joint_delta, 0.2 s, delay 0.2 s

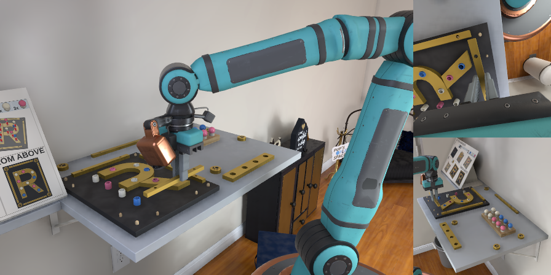R joints -39 -18 123 -1 75 -42, 378 253 78, 1 -1 -100, -99 15 -1, 13. Camera -68 849 437, 50 -80 -33, -85 -53 1

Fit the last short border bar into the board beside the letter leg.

R468504526507471530487
